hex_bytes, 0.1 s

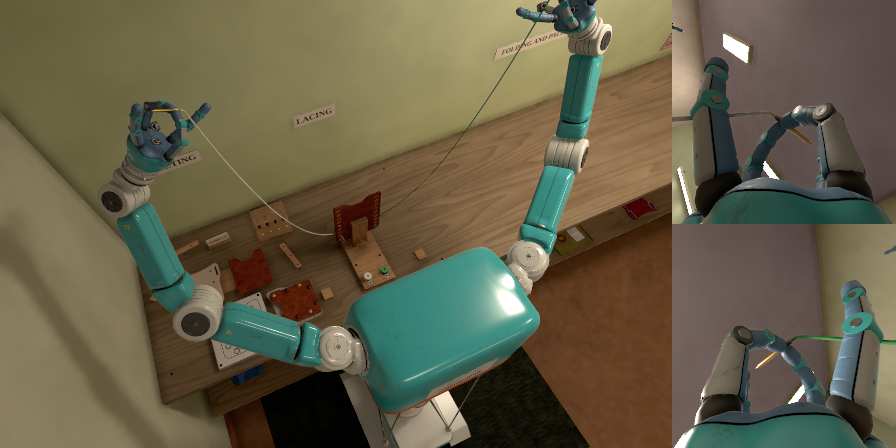R 414 470 822, -66 -70 -28, 2 36 -93, 0, tips 0 -6 111, 76 0 121, 0 6 111, -76 0 121. L -289 468 532, 66 -70 28, -65 -35 67, 0, tips 0 5 111, 76 0 122, 0 -7 112, -75 0 122. Base. Camera 1379, -4 84 54, 100 5 0

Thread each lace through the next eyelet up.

7E87F4808800800800FFF8008008008008008008008008008008008007E380D80C800800800FFF800800800800800800800800800800800800800800800
